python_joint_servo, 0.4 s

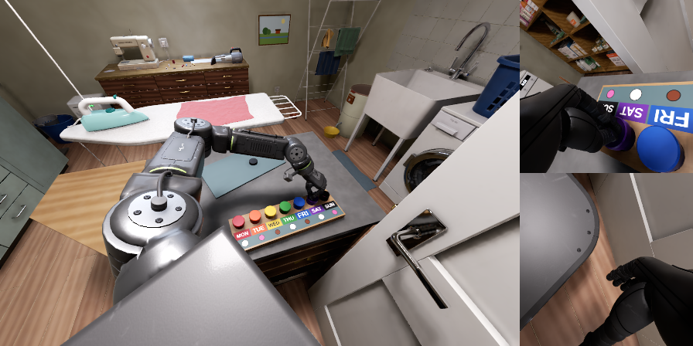R joints 1 15 -108 22 -35 -18 140, 40 -260 356, -48 -8 -87, 88 -2 -48, 81, tips 13 -10 103, 18 89 104, 3 90 105, -11 90 102, -24 88 86. L joints 67 61 -85 101 95 -44 -32, 494 212 846, 1 0 -100, -45 89 0, 0, tips 13 -37 104, 21 -39 104, 3 -39 103, -8 -35 47, -18 -35 43. Torso joints 693. Base. Head 48 47. Camera 99 60 1364, 46 51 -73, 74 -67 0
right.servo_j([0.012, 0.255, -1.890, 0.386, -0.607, -0.313, 2.452])
right.gripper.move(0.081)
right.move_thumb(0.013, -0.010, 0.103)
right.move_index(0.018, 0.089, 0.104)
right.move_middle(0.003, 0.090, 0.105)
right.move_ring(-0.011, 0.090, 0.102)
right.move_little(-0.024, 0.088, 0.086)
left.servo_j([1.171, 1.073, -1.475, 1.765, 1.662, -0.772, -0.562])
left.gripper.move(0.000)
left.move_thumb(0.013, -0.037, 0.104)
left.move_index(0.021, -0.039, 0.104)
left.move_middle(0.003, -0.039, 0.103)
left.move_ring(-0.008, -0.035, 0.047)
left.move_little(-0.018, -0.035, 0.043)
torso.move(0.693)
base.move(0.000, 0.000, 0.000)
head.move(0.840, 0.817)

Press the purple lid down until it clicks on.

right.servo_j([0.017, 0.268, -1.891, 0.413, -0.581, -0.323, 2.425])
left.servo_j([1.165, 1.079, -1.474, 1.776, 1.662, -0.769, -0.563])
left.move_thumb(0.015, -0.054, 0.097)
left.move_index(0.018, -0.034, 0.102)
left.move_middle(0.004, -0.035, 0.101)
left.move_little(-0.018, -0.034, 0.043)
torso.move(0.692)
